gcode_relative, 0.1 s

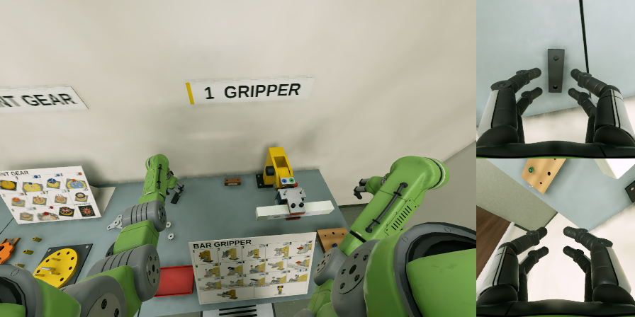R 353 -519 1065, 22 -26 -94, 77 64 0, 24, tips 19 -20 147, 18 20 147, -18 20 147, -18 -20 146. L 599 316 797, 0 -1 -100, 29 96 -1, 46, tips 18 31 147, 18 -31 147, -18 -31 147, -18 31 147. Base. Camera 111 -7 1614, 65 -6 -76, -9 -100 0

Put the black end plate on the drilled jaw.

T1 G91 G1 X0.0 Y0.0 Z0.0 A0.0 B0.0 C0.0 S24.2
T2 G91 G1 X0.5 Y-0.6 Z0.1 A0.0 B0.0 C0.0 S46.1
